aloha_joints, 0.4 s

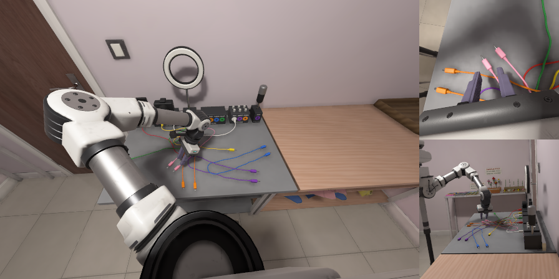R joints -48 114 117 115 81 87 -172, 637 92 854, -20 47 -86, 92 39 -1, 31. Torso joints 622. Base. Camera 249 -7 1412, 67 -6 -74, -9 -100 0
[-0.836, 1.993, 2.035, 2.009, 1.414, 1.526, -2.994, 0.28, 0.622, 0.000, 0.000, 0.000]

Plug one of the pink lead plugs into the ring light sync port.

[-0.809, 2.055, 2.107, 2.008, 1.361, 1.437, -3.005, 0.28, 0.621, 0.000, 0.000, 0.000]
